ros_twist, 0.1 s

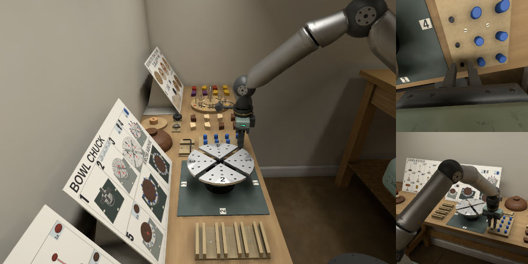R 563 -257 46, 0 0 -100, -12 -99 0, 22. Base. Camera 715 541 556, 1 -87 -50, -100 0 -2

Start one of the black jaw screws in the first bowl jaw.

twist: {linear: {x: -0.010, y: -0.002, z: -0.051}, angular: {x: 0.00, y: 0.00, z: 0.00}}
gripper: {position: 0.022}
cmd_vel: {linear: {x: 0.000, y: 0.000}, angular: {z: 0.00}}
